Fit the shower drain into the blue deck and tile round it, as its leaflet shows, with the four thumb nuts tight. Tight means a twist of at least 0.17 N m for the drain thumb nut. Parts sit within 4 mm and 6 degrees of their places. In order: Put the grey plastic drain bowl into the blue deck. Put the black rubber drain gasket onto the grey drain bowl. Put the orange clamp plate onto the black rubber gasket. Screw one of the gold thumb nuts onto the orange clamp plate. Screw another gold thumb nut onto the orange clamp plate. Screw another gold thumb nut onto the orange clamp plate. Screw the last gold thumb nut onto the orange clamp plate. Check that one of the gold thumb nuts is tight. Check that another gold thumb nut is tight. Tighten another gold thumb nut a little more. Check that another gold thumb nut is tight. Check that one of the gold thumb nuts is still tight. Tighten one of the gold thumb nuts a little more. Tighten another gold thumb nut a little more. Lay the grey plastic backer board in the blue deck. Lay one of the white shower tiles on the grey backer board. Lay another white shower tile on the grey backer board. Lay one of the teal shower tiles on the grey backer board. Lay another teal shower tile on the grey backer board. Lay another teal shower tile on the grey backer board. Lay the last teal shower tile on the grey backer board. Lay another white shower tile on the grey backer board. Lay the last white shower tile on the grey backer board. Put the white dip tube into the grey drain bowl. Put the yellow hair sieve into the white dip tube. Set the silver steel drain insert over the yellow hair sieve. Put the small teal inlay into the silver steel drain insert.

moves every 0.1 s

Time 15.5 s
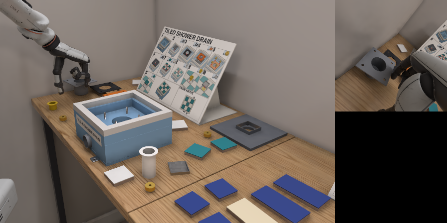C524 R409607547499600500571500571060t521511677i522623678m509562606r486557593l470556584e382497427

R501490498t500496500i500503500
R502479499501500501500t500497500
R503469508504500503500t500492500i500507500
R503468521507500506500t500488500i500511500
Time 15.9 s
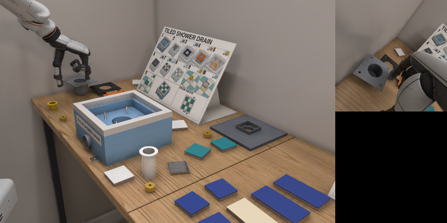C524 R409598550496600504571500571069t521505677i522628678m509562606r486557593l470556584e383496424

R502478536508501508500t500489500i500511500
R501493544507501508500
R501499538506501505500
R501498527505500503500
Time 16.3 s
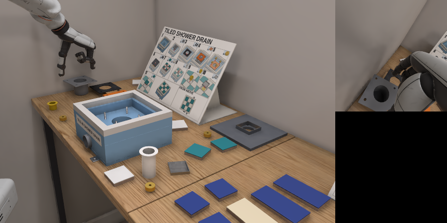C524 R408594567487598512572501570082t521496677i522637678m509562606r486557593l470556584e385501433

R500498512
R501499503
hold
hold
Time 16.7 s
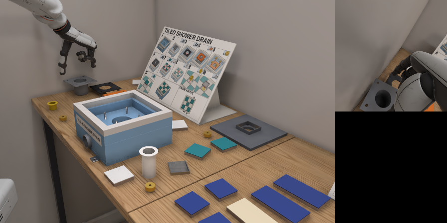C524 R409594570486598514571500570083t521496677i522637678m509562606r486557593l470556584e385503435

R499507499501501500500
R499515500
R500522500
R500522500
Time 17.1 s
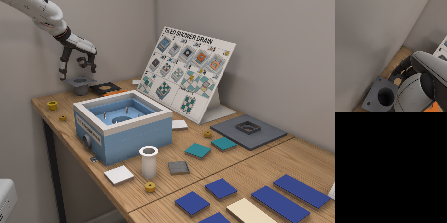C524 R408601570486598514572500570083t521496677i522637678m509562606r486557593l470556584e385504436

R500521499
R500516499
R500508499
hold
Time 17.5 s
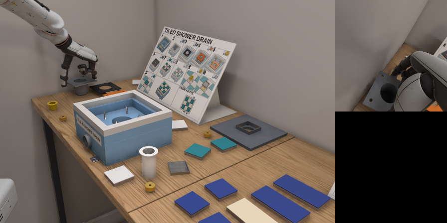C524 R408607570486598515572500569083t521496677i522637678m509562606r486557593l470556584e386505438

hold
Rt500501500i500497500
Rt500507500i500492500
Rt500511500i500488500
Rt500510500i500489500
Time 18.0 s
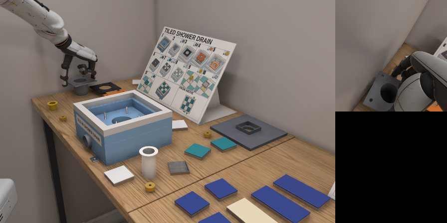C524 R408607570486598515572500569072t522502677i522629678m509562606r486557593l470556584e386505438

Rt500508500i500495500
Rt500501500m500500499
Rt500507501i500491501m500500496r500500497l501500498
Rt500513501i500484501m500499495r500500496l501500496
Rt501516500i501484500m500500495r500500496
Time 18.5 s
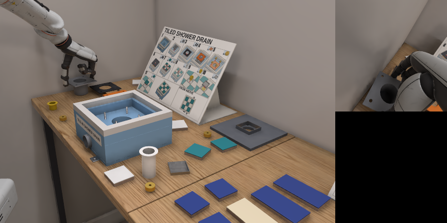C524 R408607570486598515572500569068t521505677i521625678m509562602r486557591l470556582e386505438

Rm500500495r500500496l501501496
Ri501485500m500500496r500500496l501501497
Rt500516500m500500496r500500496l501501497
Rm500500496r499501496l500501497
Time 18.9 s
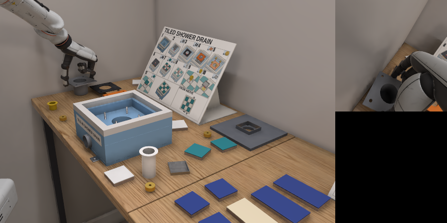C524 R408607570486598515572500569067t522505677i521625678m509562597r486557586l470557578e386505438

Rm500500496r499501496l500501497
Rm500500496r499501496l500501497
R500498499m500501496r500501497l500501497
R501489498
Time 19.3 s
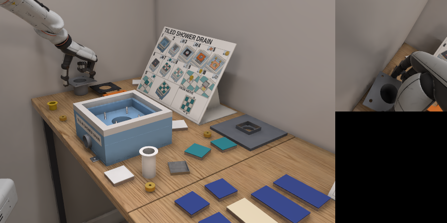C524 R408607570486598515572500569067t521505677i521625678m509562592r486558582l470558574e386505438

R502478496m500502498r500502498l500501498
R507467487500501500500
R513462475500502500500
R519468463m500500499r499502499
